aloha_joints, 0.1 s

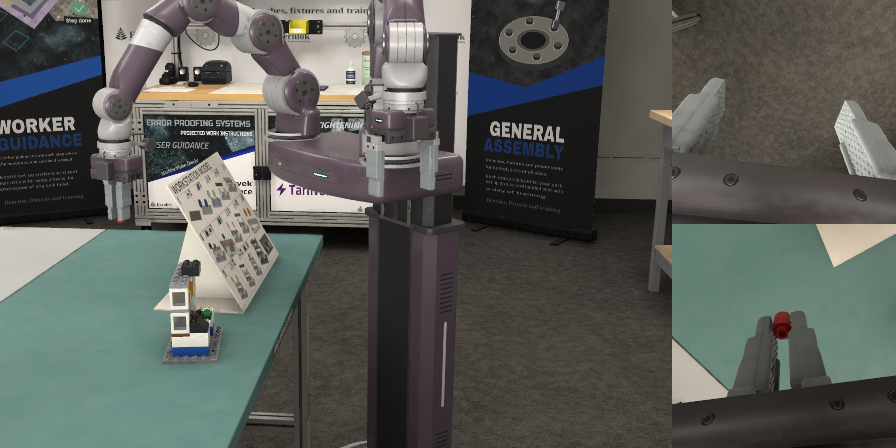R joints -2 33 21 90 -2 35 -28, 483 -181 958, 0 -2 -100, -51 86 -2, 14. L joints 55 -10 31 114 0 45 33, 220 419 1089, 0 1 -100, -100 2 0, 94. Torso joints 763. Base. Camera 1051 1455 1360, -54 -80 -25, -83 56 0
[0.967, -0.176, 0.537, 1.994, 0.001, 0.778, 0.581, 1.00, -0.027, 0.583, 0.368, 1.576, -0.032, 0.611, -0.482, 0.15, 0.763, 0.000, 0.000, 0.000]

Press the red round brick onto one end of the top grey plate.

[0.968, -0.175, 0.537, 1.993, 0.003, 0.780, 0.579, 1.00, -0.176, 0.634, 0.339, 1.502, -0.003, 0.666, -0.348, 0.01, 0.763, 0.000, 0.000, 0.000]
